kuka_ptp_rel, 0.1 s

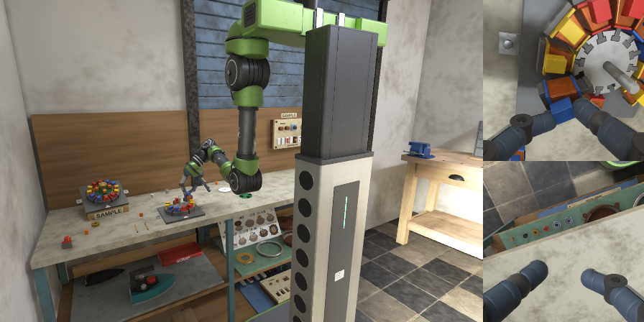R joints 43 -7 138 -35 -106 -137, 268 -478 198, 0 0 -100, 24 97 1, 66, tips 0 -21 146, 12 104 128, -12 21 147. L joints -1 -3 110 -53 -100 -95, 452 329 85, 10 21 -97, -9 98 20, 56, tips 0 16 147, 12 -104 128, -12 -11 144. Torso joints 680. Base. Camera -701 689 519, 85 -48 -23, -50 -87 -1

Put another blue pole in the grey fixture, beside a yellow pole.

R: GRIP(65.8)
L: PTP_REL {A1 0.01, A2 -0.06, A3 -0.38, A4 0.06, A5 0.27, A6 0.35}
L: GRIP(41.6)
